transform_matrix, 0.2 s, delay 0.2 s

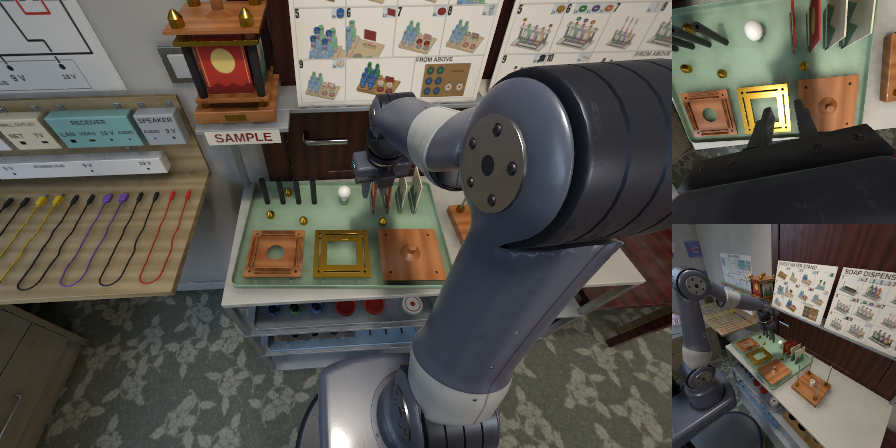R 491 34 211, 21 2 -98, 14 -99 1, 31. Base. Camera 16 149 691, 62 -4 -78, -6 -100 0
matrix: 0.968 0.135 0.211 0.491 0.134 -0.991 0.018 0.034 0.212 0.011 -0.977 0.211; gripper: 0.031
base: 0.000 0.000 0.000

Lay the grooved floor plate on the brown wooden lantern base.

matrix: 0.994 0.038 0.101 0.471 0.039 -0.999 -0.003 0.134 0.101 0.007 -0.995 0.198
